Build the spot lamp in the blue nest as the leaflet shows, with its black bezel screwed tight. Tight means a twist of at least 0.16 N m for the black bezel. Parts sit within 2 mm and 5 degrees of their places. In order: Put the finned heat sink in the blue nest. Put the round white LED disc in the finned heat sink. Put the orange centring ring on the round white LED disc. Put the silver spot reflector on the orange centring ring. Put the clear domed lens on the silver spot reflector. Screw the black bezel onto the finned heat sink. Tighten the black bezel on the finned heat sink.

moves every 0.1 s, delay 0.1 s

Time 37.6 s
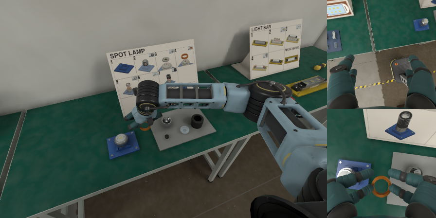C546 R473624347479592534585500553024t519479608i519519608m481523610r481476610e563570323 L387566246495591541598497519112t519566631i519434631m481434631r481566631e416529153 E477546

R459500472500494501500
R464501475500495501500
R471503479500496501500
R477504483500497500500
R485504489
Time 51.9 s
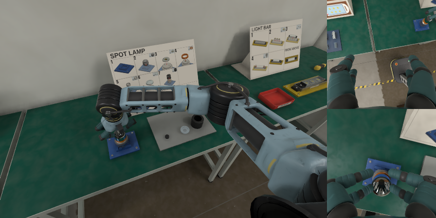C546 R455626340483595525581499559024t519479608i519520608m481523609r481476610e541571322 L387566246495591541598497518112t519566631i519434631m481434631r481566631e416529152 E477546

R501503500
hold
hold
hold
hold
hold
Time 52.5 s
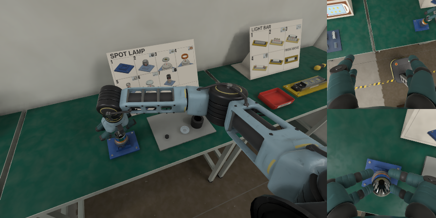C546 R455627340483595525581499559025t519479608i519520608m481524609r481476609e541572322 L387566246495591541598497518112t519566631i519434631m481434631r481566631e416529153 E477546

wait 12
R501499499t500499501i500501501m500497499r500502499
Rt500496503i500505503m500501501r500499501
R501497499t500494504i500508504m500504503r500496503
R502491500500499500500t500494503
R504485500500498500500r500496502
R513482502500494501500r500498501
R525482504500490501500
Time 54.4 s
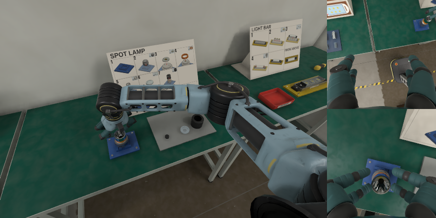C546 R457623341481595524579500562039t519472612i519527612m481527612r481472612e543570322 L387566246495591541598497518112t519566631i519434631m481434631r481566631e416529153 E477546

R542486508500484501500
R556491510500479501500
R566495511500476502500
R570498512501475502500
R572499512501475502500
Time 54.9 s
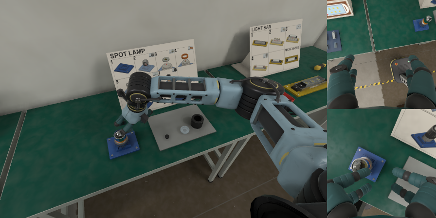C546 R479620345472594519557501582039t519472612i519527612m481527612r481472612e567568323 L387566246495591541598497518112t519566631i519434631m481434631r481566631e416529152 E477546

R572500512501475501500
R571500512500475501500
R568501512500476501500
R562504511500478501500
R554509510501480501500
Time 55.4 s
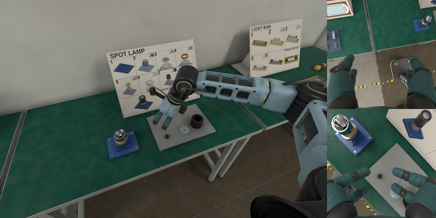C546 R506621350466594509527501596039t519472612i519527612m481527612r481472612e592565313 L387566246495591541598497518112t519566631i519434631m481434631r481566631e416529153 E477546

R544515508501482501500
R535522506500484501500
R525527504500486501500
R516528502500488500500e503502497
R509524501501492500500
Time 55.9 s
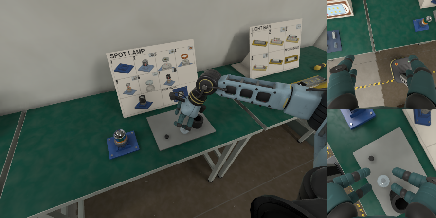C546 R517629352463593502507501600039t519472612i519527612m481527612r481472612e599565307 L387566246495591541598497518112t519566631i519434631m481434631r481566631e416529153 E477546

R505517500
R502510499
R501505499
hold
hold
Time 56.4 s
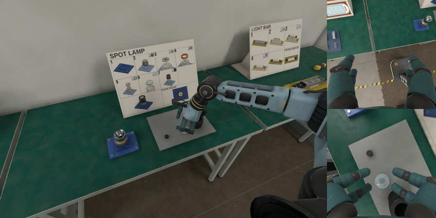C546 R518634353463593502504500600039t519472612i519527612m481527612r481472612e599566308 L387566246495591541598497518112t519566631i519434631m481434631r481566631e416529153 E477546

hold
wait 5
R500504500500501500500t500501499i500498499m500498499r500502499
R499510500500503500500t500503499i500496499m500496499r500504499
R499515500500504500500t500501499i500498499m500499499r500502499
R500517500500504500500t500503499i500496498m500497498r500504498
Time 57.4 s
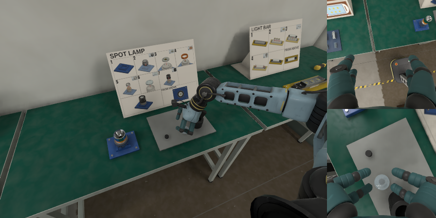C546 R518636353463593502506500600034t519474611i519525611m481525611r481475611e598566308 L387566246495591541598497518112t519566631i519434631m481434631r481566631e416529153 E477546

R500514500t500500499i500500499m500500499r500500499
R501511499t500502499i500497499m500497499r500503499
Rt500499500i500502500m500502500r500498500
R501503500
Rm500502500
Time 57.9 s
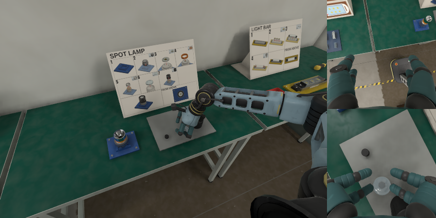C546 R518641353463593503508500600034t519475610i519525610m481525610r481475610e598568308 L387566246495591541598497518112t519566631i519434631m481434631r481566631e416529153 E477546

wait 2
R500500499t500504499i500496499m500496499r500504499
R500501499t500509499m500491499r500509499
hold
Ri500495499
R501500500i500495500m500499499r500501499
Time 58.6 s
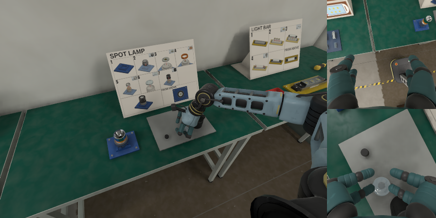C546 R518641353464593503508500600023t519482609i519522609m481521610r481479610e597568308 L387566246495591541598497518112t519566631i519434631m481434631r481566631e416529153 E477546

R500498500i500499499m500497498r500503498
R500491500500501501500t500502499i500498499m500495497r500505497
R500482499500502501500
R498469498500503500500i500499499
R495460497500504500500
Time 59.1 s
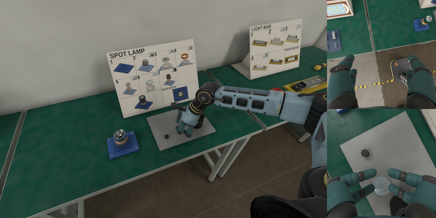C546 R518636353463593504510500599017t519485608i519518608m481521610r481479610e598566308 L387566246495591541598497518112t519566631i519434631m481434631r481566631e416529152 E477546

R490458496500505500500
R484460495500506500500
R477467493500506500500
R471475491500505500500
R463483489500505500500
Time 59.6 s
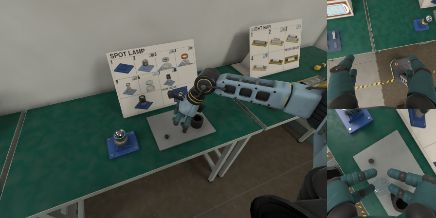C546 R512622352464593507517500598017t519485608i519518608m481521610r481479610e597564310 L387566246495591541598497518112t519566631i519434631m481434631r481566631e416529153 E477546

R456490487500506500500
R446494484500507500500e464504523
R439497482500508501500
R434499480500508501500
R433499480500509501500
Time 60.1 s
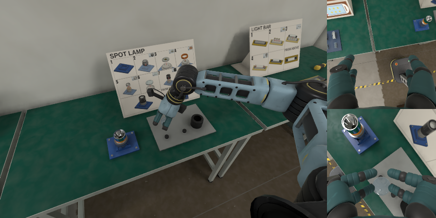C546 R489619345465593510527500596017t519485608i519518608m481521610r481479610e582566318 L387566246495591541598497519112t519566631i519434631m481434631r481566631e416529153 E477546

R436499481500509500500
R441499483501508500500
R449500485501507501500
R456501487501506501500
R465503489
